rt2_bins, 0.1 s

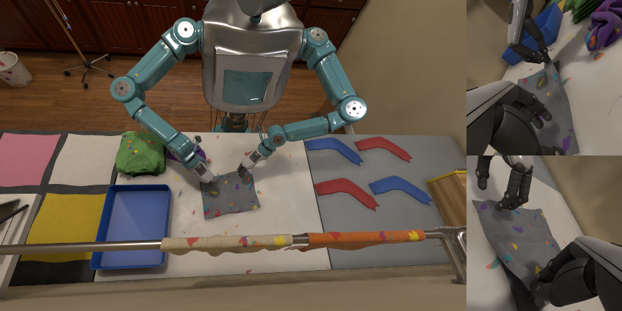R 508 -168 48, 0 0 -100, 69 73 0, 0, tips 16 44 124, 22 49 125, 8 49 125. L 449 11 43, 3 -3 -100, -64 76 -4, 40, tips 14 -19 124, 22 -74 126, 3 -74 126. Base. Camera 812 -132 905, -45 9 -89, 2 100 9

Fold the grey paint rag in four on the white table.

0 128 128 128 128 128 128 255 128 128 128 128 128 128 128 128 128 126 127 127 130 129 116 146 128 128 128 127 128 127 128 128 128 128 128 128
